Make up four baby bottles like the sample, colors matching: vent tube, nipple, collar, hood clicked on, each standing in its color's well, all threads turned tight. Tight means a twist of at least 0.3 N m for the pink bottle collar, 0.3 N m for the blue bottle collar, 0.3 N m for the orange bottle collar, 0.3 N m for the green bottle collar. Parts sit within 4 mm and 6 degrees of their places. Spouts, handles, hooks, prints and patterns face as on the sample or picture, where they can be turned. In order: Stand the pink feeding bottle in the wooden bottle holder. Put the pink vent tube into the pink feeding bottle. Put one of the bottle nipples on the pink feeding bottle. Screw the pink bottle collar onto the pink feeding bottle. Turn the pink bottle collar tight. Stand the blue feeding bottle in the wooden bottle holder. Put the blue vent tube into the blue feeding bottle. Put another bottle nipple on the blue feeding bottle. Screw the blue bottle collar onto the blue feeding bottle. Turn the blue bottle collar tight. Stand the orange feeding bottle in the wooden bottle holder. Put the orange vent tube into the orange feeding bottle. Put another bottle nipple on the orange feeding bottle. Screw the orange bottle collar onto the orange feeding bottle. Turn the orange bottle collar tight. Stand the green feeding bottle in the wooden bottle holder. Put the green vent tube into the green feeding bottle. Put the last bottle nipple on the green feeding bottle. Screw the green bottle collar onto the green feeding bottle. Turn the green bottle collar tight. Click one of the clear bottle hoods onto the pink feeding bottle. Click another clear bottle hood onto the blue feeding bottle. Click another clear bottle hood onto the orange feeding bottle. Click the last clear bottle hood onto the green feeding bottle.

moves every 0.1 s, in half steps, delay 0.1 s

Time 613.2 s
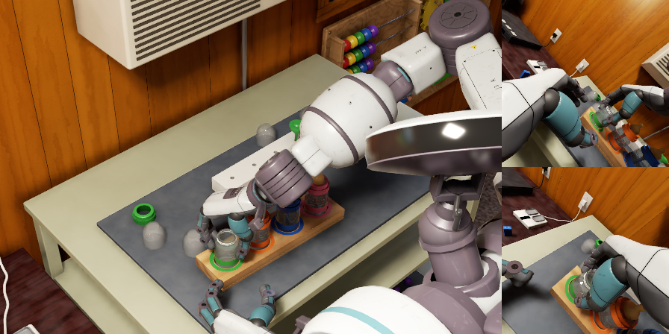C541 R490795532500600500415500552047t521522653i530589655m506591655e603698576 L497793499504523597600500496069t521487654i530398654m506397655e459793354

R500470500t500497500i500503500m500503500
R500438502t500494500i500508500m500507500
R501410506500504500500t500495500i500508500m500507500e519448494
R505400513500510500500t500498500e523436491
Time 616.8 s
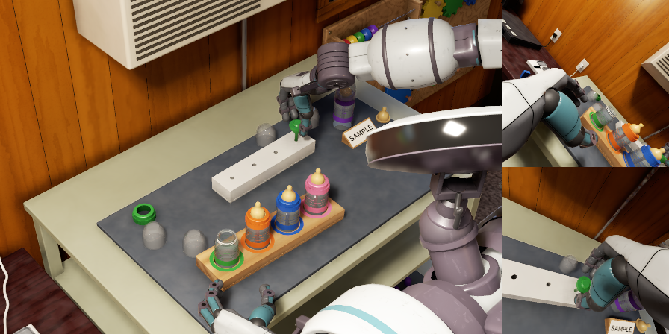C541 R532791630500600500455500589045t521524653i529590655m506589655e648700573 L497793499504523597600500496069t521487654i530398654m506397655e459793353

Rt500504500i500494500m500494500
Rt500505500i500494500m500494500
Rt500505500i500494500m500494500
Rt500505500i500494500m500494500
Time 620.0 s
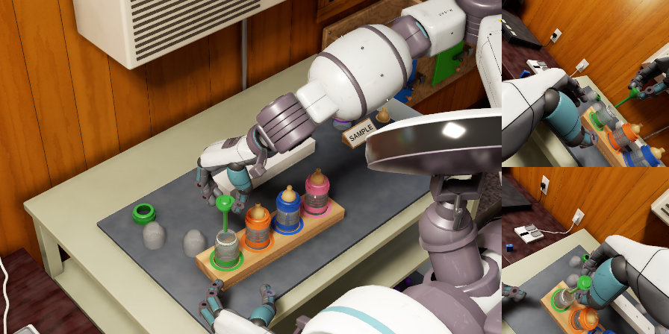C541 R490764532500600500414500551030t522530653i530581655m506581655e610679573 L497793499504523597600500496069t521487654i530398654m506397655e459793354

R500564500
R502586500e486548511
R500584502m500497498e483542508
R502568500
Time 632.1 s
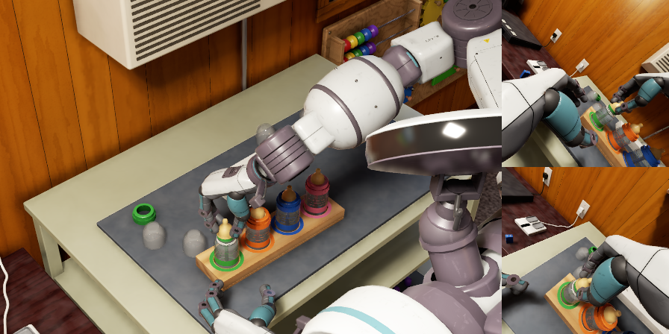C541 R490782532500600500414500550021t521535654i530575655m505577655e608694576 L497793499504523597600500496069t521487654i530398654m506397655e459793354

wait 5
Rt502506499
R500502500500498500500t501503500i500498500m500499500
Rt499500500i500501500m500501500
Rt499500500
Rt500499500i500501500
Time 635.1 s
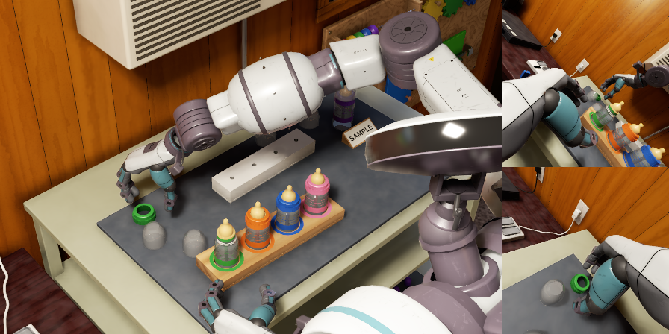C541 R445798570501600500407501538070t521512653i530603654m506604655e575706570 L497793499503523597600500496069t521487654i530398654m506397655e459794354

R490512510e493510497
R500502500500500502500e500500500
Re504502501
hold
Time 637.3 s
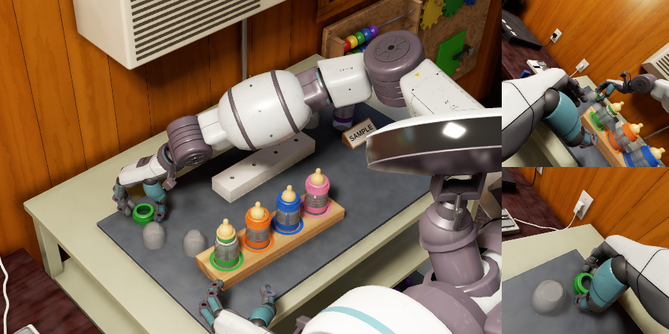C541 R443809572500600500407500537049t522522653i530592654m506592655e573712569 L497793499504522597600500496069t521487654i530398654m506397655e459793354

Rt500504500i500495500m500495500
Rt500501500i500499500m500499500
R500500502t500505499i500499499m500499499
Rt500506499
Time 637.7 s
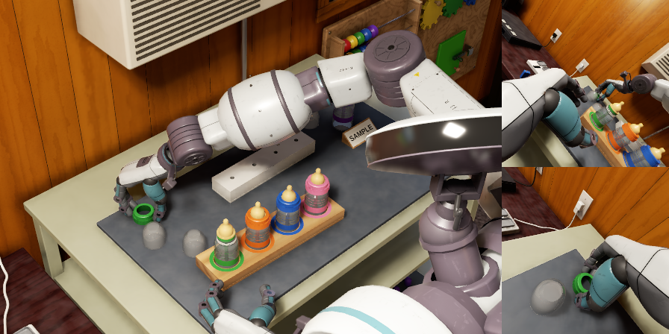C541 R443809572500600500407500537046t522523654i530589654m506589655e573712569 L497793499504523597600500496069t521487654i530398654m506397655e459793353

Rt500507499i500497500m500497499
Rt500505499i500496500
hold
R502482498 L490500510500502500500
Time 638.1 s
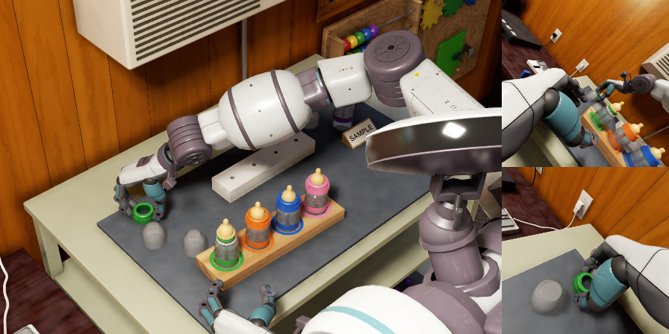C541 R443809572500600500407500537045t522523653i530589655m506589654e573712569 L497793499504523597600500496069t521487654i530398654m506397655e459793354

R507454494 L474502532500508500500e496498501
R519426484e529452510 L460504555500512500500e506508499
R538416468e544444513 L453506571500516500500e521520502
R556418454e558444514 L460508582500516500500e526530519
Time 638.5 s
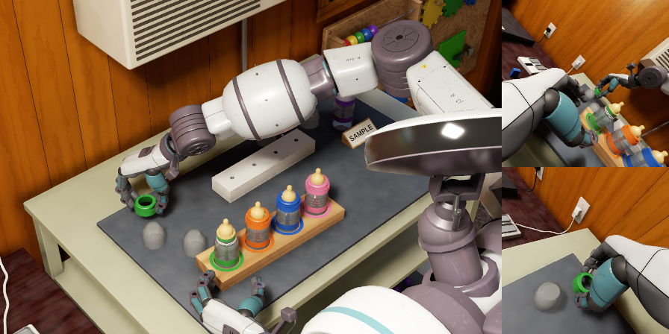C541 R447796569500600500407500537045t522523653i530589655m506589654e579704571 L490794509511523597599500488069t521487654i530398654m506397655e460795354

R569430447e566450515 L478514588500514500500e535542540
R570442445500494498500e566458513 L496518587500510500500e532544557
R565454450500482498500e563466509 L506516576e526538564
R549470461498466498500e546464505 L507512554e517526552
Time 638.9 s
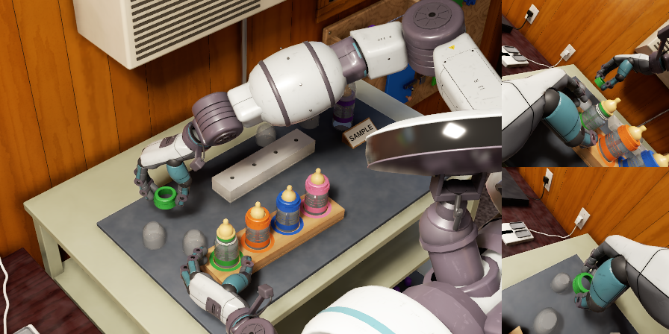C541 R461783558499600501405499532045t522523653i530589655m506589654e592695574 L488798526519523596598500481069t521487654i530398654m506397655e465803364

R526484478498454498500e527468501 L506504527e508514529
R510492490498448498500 Le504504509
R505498495498444498500
R504498499498444498500
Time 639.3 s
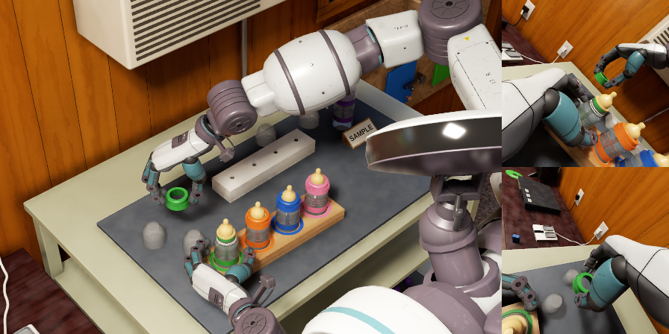C541 R465781554500600500400500498045t522523653i530589655m506589654e597692575 L488798529518522596598500481069t521487654i530398654m506397655e466804368

R504500501498444500500e506566509
R502498500498444500500e506592509
R504500497498440500500e497604505
R504500499498430500500
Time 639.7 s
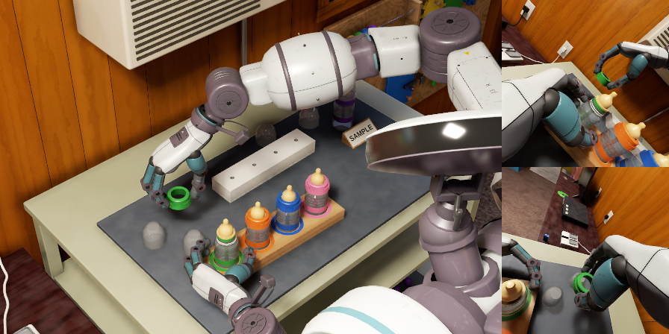C541 R466780554500600500409500458045t522523653i530589655m506589654e598708576 L489798529518523596598500481069t521487654i530398654m506397655e466804368

R504500499498420500500
R504500497500412498500
R503500495500406498500e412526478
R501498496500404498500
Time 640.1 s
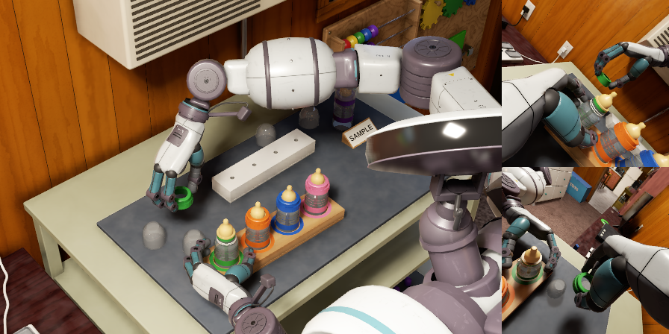C541 R467780553500600500450500413045t522523653i530589655m506589654e586718573 L488798529518523596598500481069t521487654i530398654m506397655e467804368

R501498496500402498500e397500466
R503500495500402498500
R503498495502402498500
R501496496504404497500e401484455
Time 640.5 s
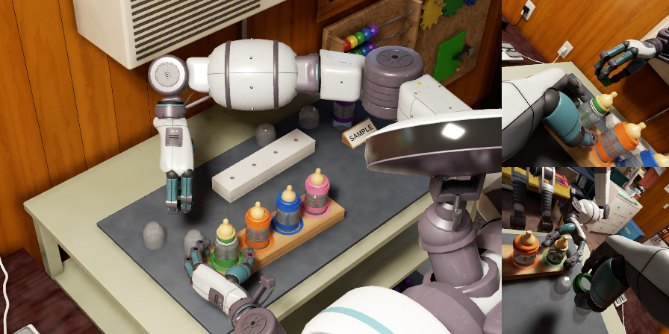C541 R468779553500600499518499402045t522523653i530589655m506589654e567719566 L488798529518523596598500481069t521487654i530398654m506397655e466805368

R501496496504402497500e411468455
R501496496504402497500e420444457
R503498495504402497500e435444462
R504494497504404497500e448442468
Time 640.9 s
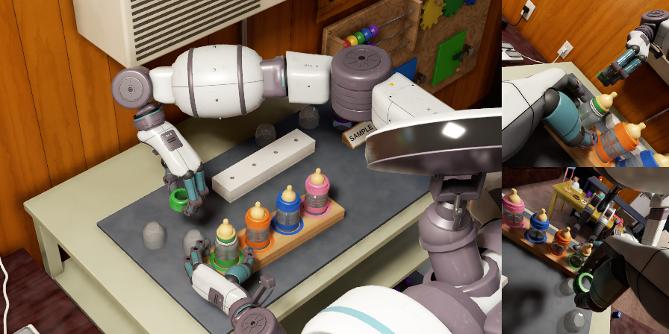C541 R468778552500600500582500443045t522523653i530589655m506589654e552711558 L488798529518522596598500481069t521487654i530398654m506397655e467804368

R505496495504404497500e462440473
R507494494504402499500e476442483
R514488489504410499500e499452496
R535476470504436499500e522438508
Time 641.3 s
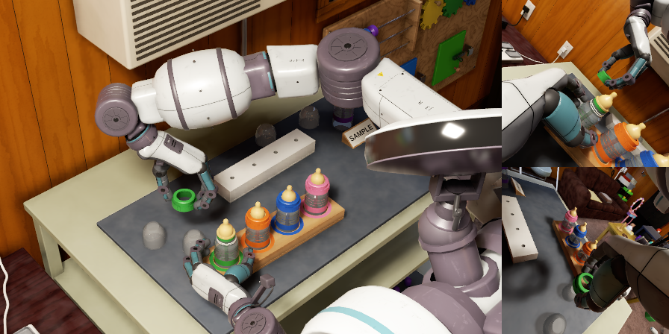C541 R470777551501600501600499498045t522523653i530589655m506589654e548700555 L488798529518522596598500481069t521487654i530398654m506397655e466804368

R556464454502464500500e537418511 Le502502500
R572454442e545400509
R577458439500496498500e547422511
R570482445500500498500e539458512
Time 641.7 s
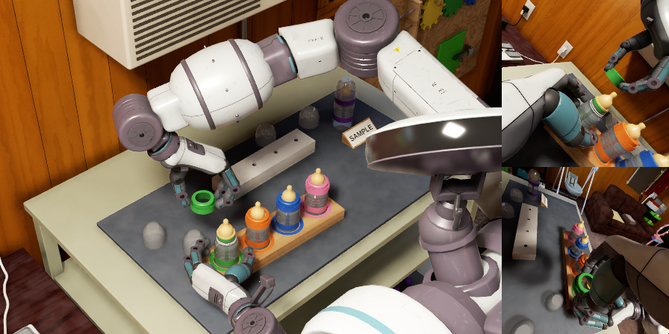C541 R484769540500600502599500514045t522523653i530589655m505589654e557683558 L489798529518522596598500481069t521487654i530398654m506397655e467804368

R555504458
R528508478
R509504494
hold
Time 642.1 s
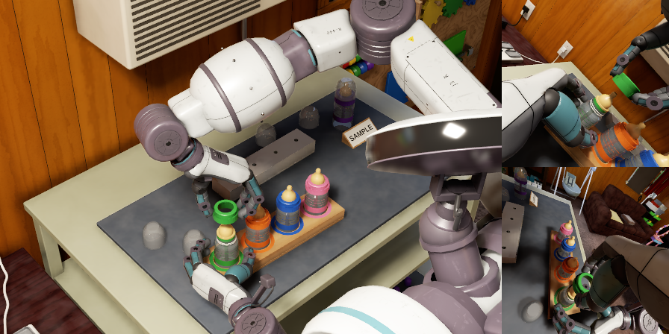C541 R491769534501600502599499514045t522523653i530589655m505589654e561681560 L488798529518523596598500481069t521487654i530398654m506397655e467804368

hold
R498522498t500509499i500495499 Lt500498500i500502500m500502500
R498542498t501519497i500489497m501493498 L500502500t500495500i500505500m500505500
R498554498t502530493i499482495m501490497e488528500
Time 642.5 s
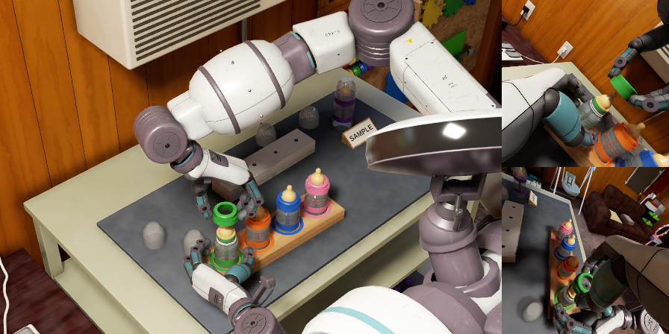C541 R491774534501600502599499514044t521524653i530588654m506589654e560684560 L489798529518523596598500481065t521485654i530400654m506399655e467805368

R498548500t503534491i499479494m501488496e487522499 Lt500496500i500505500m500505500
R500540500e492518500 Lt500496500i500505500m500505500
R502530500 Lt500496500i500505500m500505500
R500522500 L500500500t500496500i500505500m499505500
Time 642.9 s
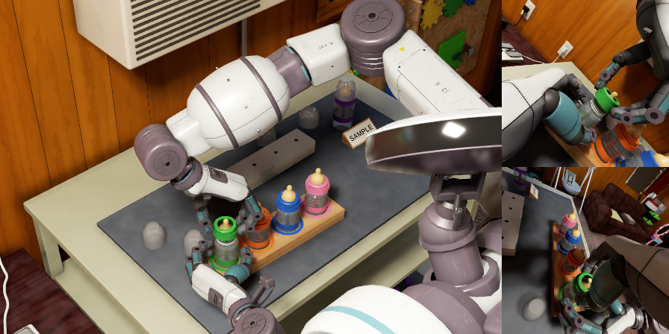C541 R491782534501600502599499514042t521525653i530587654m506589654e558688560 L488798529518523596598500481053t521480654i530406654m506406655e467804367

R500518500 Lt500496500i500505500m499505500
Lt500496500i500505500m500505500
Lt500500499i499500500m500501500
Lt501488498i500507499m500503499
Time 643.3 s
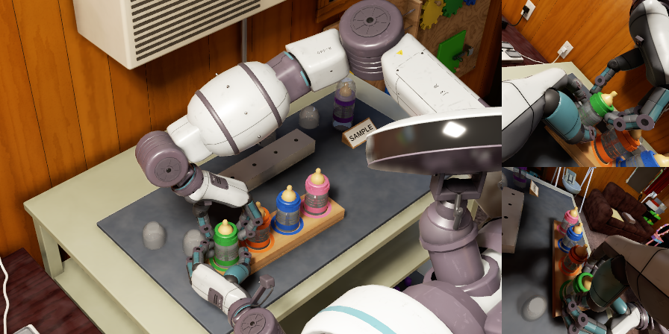C541 R491785534501600502599499514042t521525653i530587654m506589654e558690560 L488798529518523596598500481048t522478654i530409655m506409655e467804367

Lt502476495i500515497m500507498
R500500500500504500500 Lt502467492i500521495m501511497
R500500500500528500500
R500500500500556500500e512514510 Lt503468491i499523494m500513496
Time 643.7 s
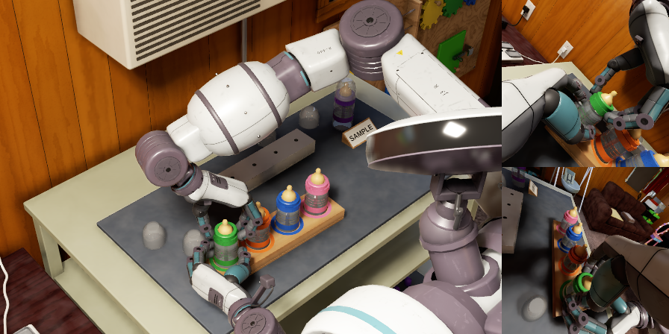C541 R491784534501600502600499507042t521525653i530587654m506589654e558691560 L488798529518523596598500481044t522474653i530409655m506409655e467804367

R502502502500578500500e521512514
R502502502500590500500
R502500502500596500500e548516527
R502502502498598500500
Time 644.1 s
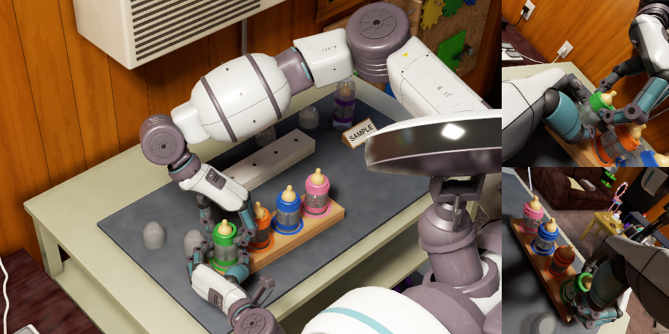C541 R491785534502600502586499449042t521525653i530587654m506589654e564694564 L488798529518523596598500481044t521474653i530410655m505409655e467805368

R502502500498598502500e570510532
R502502500498598502500e580502532
R502500500500598500500
R502500500498600500500e594496530
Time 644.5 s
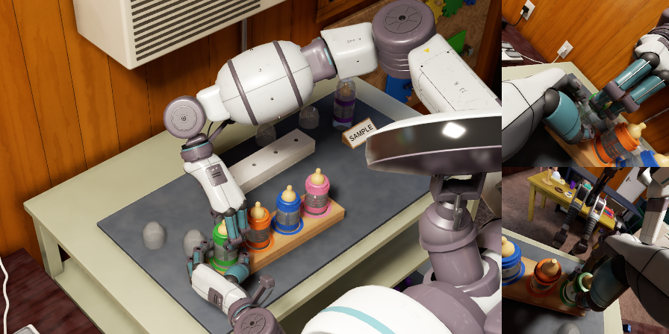C541 R491785533503600501533500406042t521525653i530587654m506589654e579695570 L488798529518522596598500481044t521474653i530409655m505409655e467804367

R502502500498600502500
R500500500500598502500e598476519 Le500502500
R500500500500598502500e588460510
R500502500500596502500
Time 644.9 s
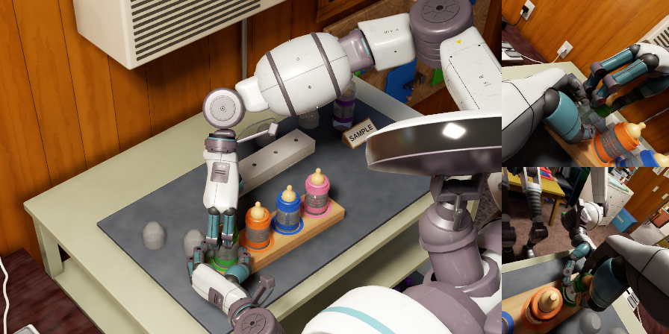C541 R491785533503600500464501407042t521525653i530588654m506589654e596690574 L488798530519523596598500481044t522474653i530409655m505409655e467805368

R500502500499592504500e562436495
R500502500501586504500
R500502500500574502500e499388467
R499502496500558502500
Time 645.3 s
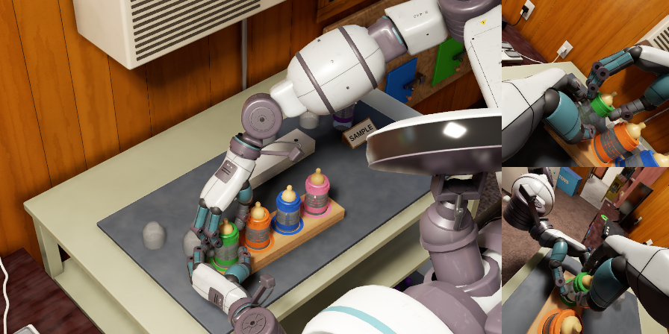C541 R491785532501600499417501444042t521525653i530587654m506589654e603673571 L488798530518523596598500481044t522474653i530410655m505409655e467804368

R498502500500548502500
R500500502500536502500e455410452
hold
hold
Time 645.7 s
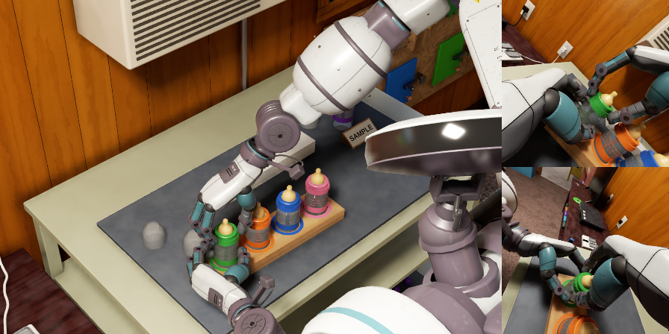C541 R491785532500600498406500467042t521525653i530587654m506589654e596656563 L488798529518522596598500481044t521474653i530410655m505409655e467804368

R500502502502500500500
hold
hold
hold
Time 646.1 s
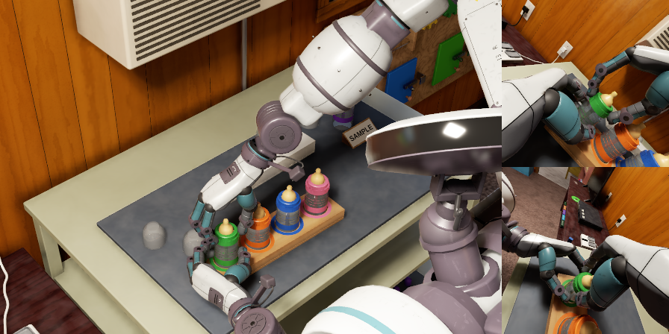C541 R491785532500600499406500467042t521525653i530587654m506589654e595654562 L488798529518523596598500481044t521474653i530410655m505409654e467804368

R500500502e510512508
Re519520514
Rt504533491m500488497e524530519
Re529536523
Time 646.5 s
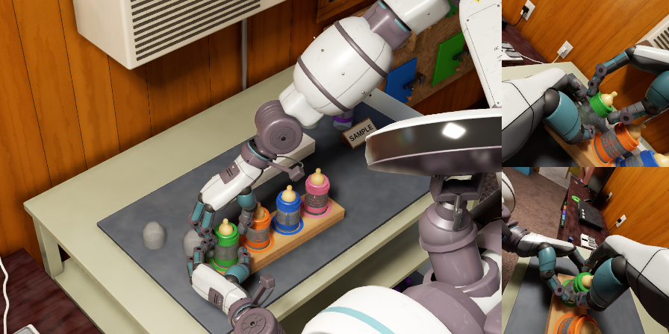C541 R491785532501600499406500467042t521525653i530588654m506589654e597658564 L488798529518523596598500481044t521474653i530410655m505409654e467805368

Re530544524
Re536550527
R500500502e529548523
Re519526512
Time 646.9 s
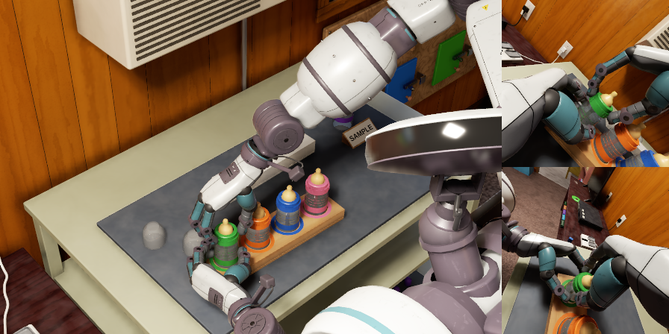C541 R491785532501600499406500467042t522525653i530588654m505588655e604668569 L488798529518523596598500481044t521474653i530410655m505410654e467804368

hold
hold
hold
hold
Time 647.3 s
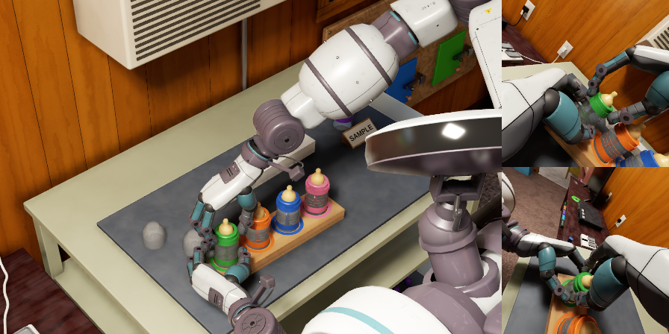C541 R491785532500600499406500467042t522525653i530588654m505588655e604669570 L488798529518523596598500481044t521474653i530410655m505410654e467805368

hold
Re515528511
Re526548519
Re533558522 Lt502468492m501513496
Re528560519
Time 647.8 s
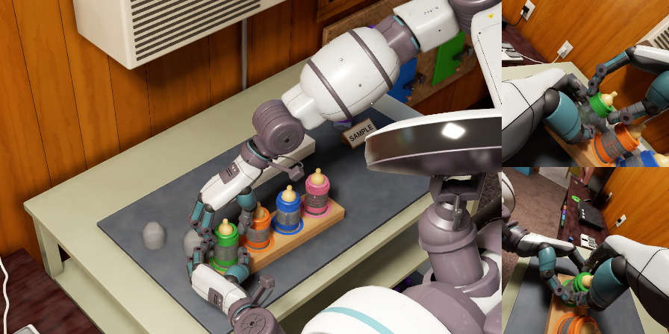C541 R491785532501600499406500466042t522525653i530588654m505588655e608676573 L488798529518523596598500481044t521474653i530410655m505410654e467804368

R500498502e526556515
hold
hold
hold
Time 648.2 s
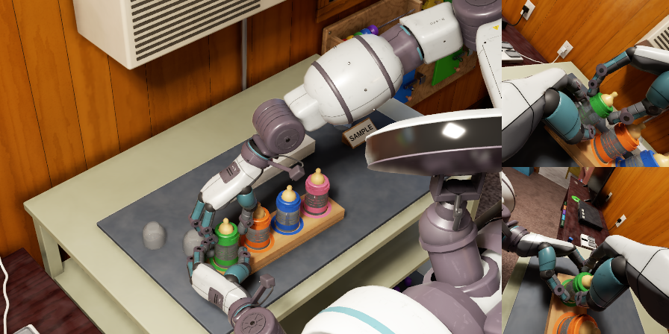C541 R491785532500600499406500466042t522525653i530588654m505588655e612684575 L488798530518523596598500481044t521475653i530410655m506410654e467805368

R502502500500518500500e509508502
R502502498500538500500e518528507
R502502498500548500500e525552511
R500502500500556500500e519568512
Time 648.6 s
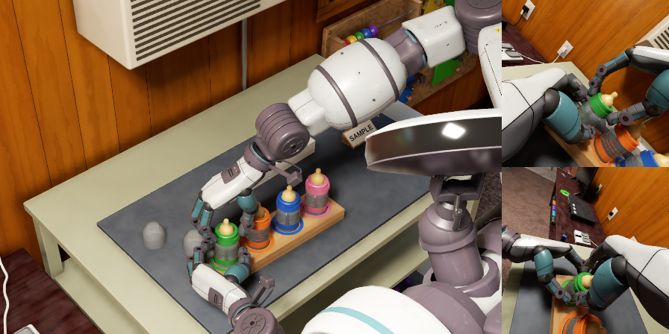C541 R491785532501600499401500487042t522525653i530588654m505588655e614689576 L488798529518523596598500481044t521475653i530411655m506410654e467805368

R500502500500564500500
R498502500500572500500
R498502498502580500500e460532502
R498502498502588500500t502533491e436522499
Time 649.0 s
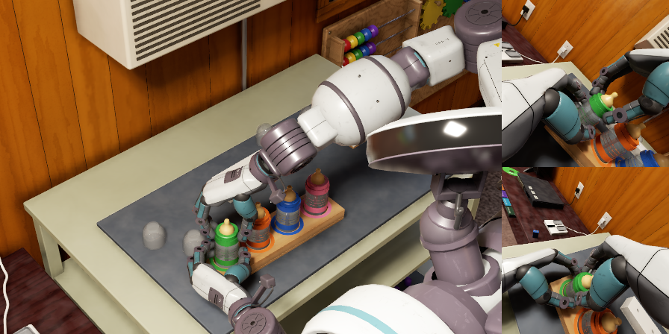C541 R491786532500600498407501536042t522525653i530588654m505588655e612699577 L488798529518523596598500481044t521475653i530411655m506410654e467804368

R498502500502594500500e413516494
R498502500502600498500e394512489
R498502500502602498500 Le494500501
R498502500504600497500
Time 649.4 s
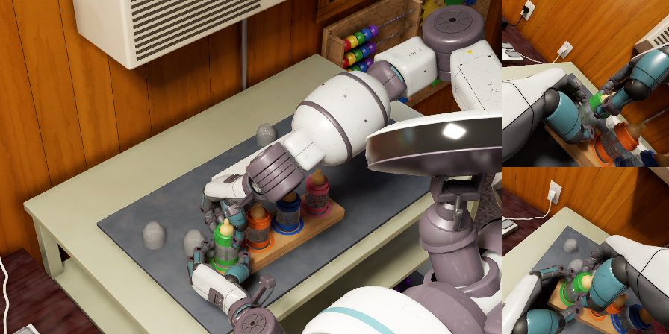C541 R490786533499600498452501588042t522525653i530587654m505588654e594702575 L488798529518523596598500481044t521475653i530411655m506410654e466805368

R498502500504600497500e388522472
R500504498501600496500e384476463
R500502498501600496500e382420451
R500502498501600496500e390394443 Le498504502
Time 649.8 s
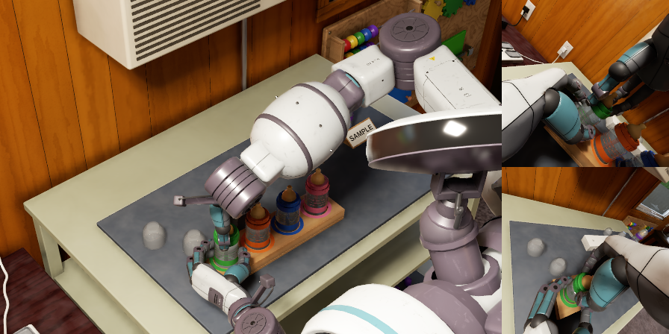C541 R490786533498600500521500598042t522525653i530587654m505588654e573698569 L488798529518523596598500481044t521475653i530411655m506410654e466804368

R500502500501590496500e411414445 Lt504467491
R500500500501576496500e439448460
R500502500499548496500
hold
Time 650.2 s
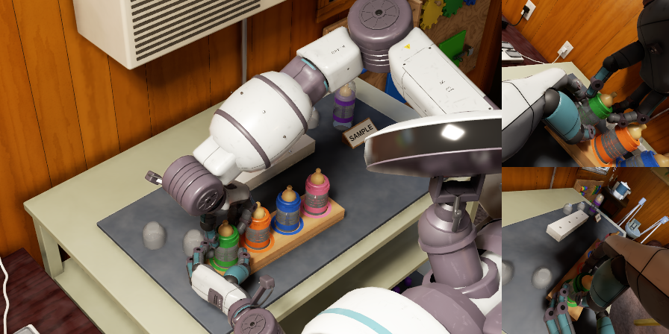C541 R490785534500600502568499574042t521525653i530587654m505588655e560686561 L488798529518522596598500481044t521475653i530410655m506410654e466804368

hold
hold
Rt502526494i500483496m501490497
R500500500500498500500t501510498i500494499m500496499
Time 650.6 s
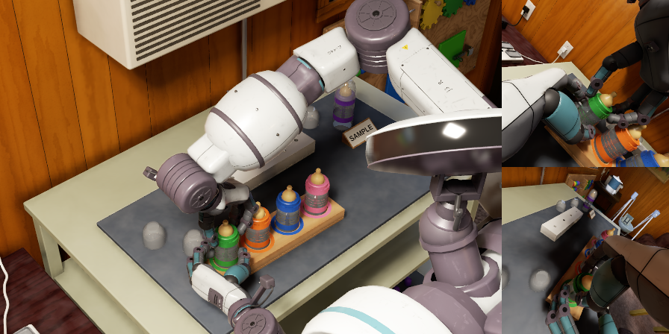C541 R490785534500600501569499573042t521525653i530588654m505588655e560687561 L488798529518523596598500481044t521475653i530411655m506410654e466804368

Rt500499500i499500500m500501500
Ri500501500
hold
R500500500500498500500t500499500i500501500m500501500
R500498500500494500500t500498500i500502500m500502500e500492498
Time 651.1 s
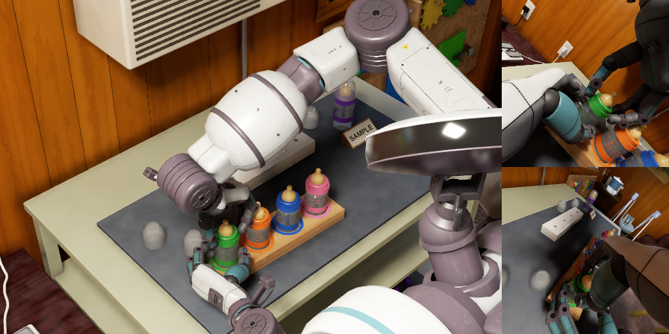C541 R490785534500600501568499574047t521523653i530590654m505591655e560686561 L488798529518522596598500481044t521475653i530411655m506410654e466804368

R500494500500488500500t500494500i500506500m500507500e504486499
R500488498500472500500t500493500i500510500m501510500
R500488498500452500500t500495500i500507500m501507500
R500488498498426502500t500498500i500503500e539462508
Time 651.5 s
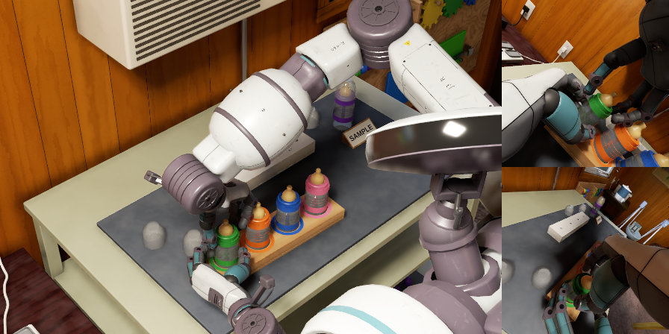C541 R490784534500600501552499586062t521517653i530599654m506600655e562683561 L488798529518522596598500481044t521475653i530411655m506410654e466804368

R500492500498404502500e561462518
R502494500500392502500m500499500e579466525
R502496500500388502500e594476530
R504500497498388502500e607484531
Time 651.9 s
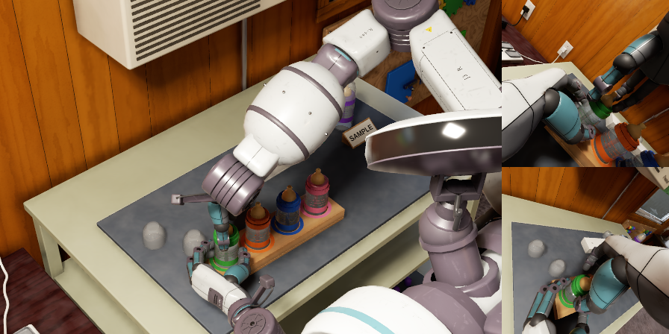C541 R490783533500600501481499598063t521516653i530599654m506600655e576676565 L488798529518523596598500481044t521475653i530411655m506410654e466804368

R504500497498390502500e617490531
R504498499498390502500e622492528
R504500499496390503500e615498521
R502500502496398503500e590488510
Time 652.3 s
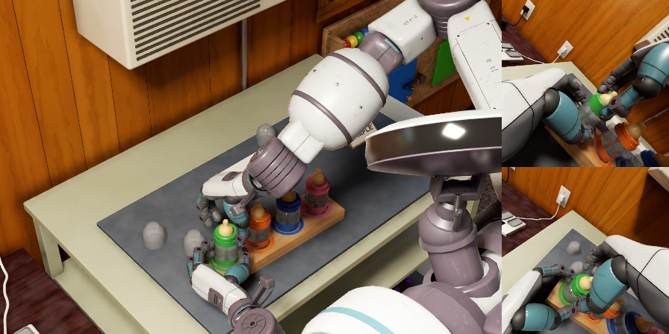C541 R490783532501600500417501556063t521516653i530599654m506599655e598673570 L488798529518523596598500481044t521475653i530411655m506410654e466804368

R504506501496406503500
R502506500496416503500e519452484
R500508500496430501500
R498508500496444501500
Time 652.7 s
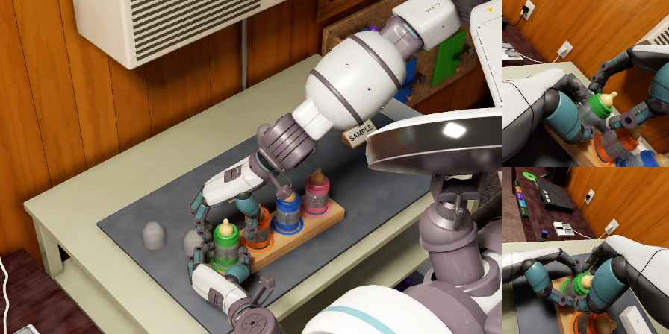C541 R491784532501600500400501498063t521516653i530599654m506599655e603664567 L488798529518523596598500481044t521475653i530411655m506410654e466804368

R496506503498468502500
R497500505
R503502504
hold
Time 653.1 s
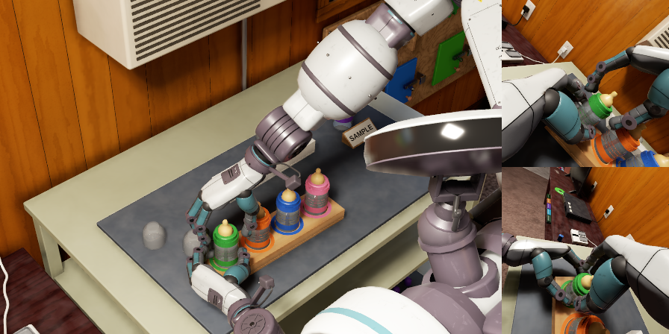C541 R491785532500600499401499484063t521516653i530599654m506599655e598656563 L488798529518523596598500481044t521475653i530411655m506410654e466804368

hold
hold
hold
R500500498
